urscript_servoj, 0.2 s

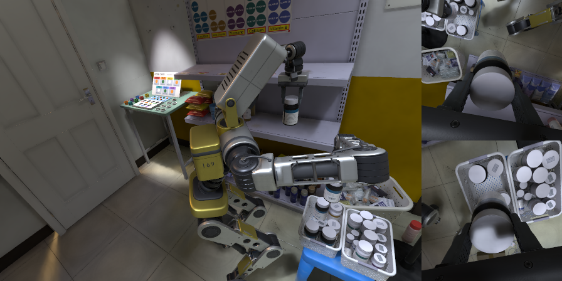R joints 100 21 -117 91 99 -67 16, 461 -76 754, 1 0 -100, 77 -64 0, 56. L joints 142 37 -104 105 -46 98 -60, 338 136 1070, 0 0 -100, -81 59 0, 56. Torso joints 277. Base. Camera -39 -668 1448, -1 85 -53, 98 -9 -15
servoj([1.7459, 0.3656, -2.0373, 1.5872, 1.7338, -1.1621, 0.2788]) # right
rq_move(126) # right
servoj([2.4767, 0.6519, -1.8147, 1.8286, -0.8080, 1.7170, -1.0550]) # left
rq_move(126) # left
set_torso([0.277])
set_base([0.000, 0.000, 0.0000])

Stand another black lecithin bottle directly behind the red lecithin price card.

servoj([1.8832, 0.4521, -1.9806, 1.7242, 1.8155, -1.2660, 0.3056]) # right
rq_move(150) # right
servoj([2.5207, 0.6465, -1.8676, 1.8265, -0.7814, 1.6892, -0.7954]) # left
rq_move(149) # left
set_base([0.000, 0.000, -0.0004])
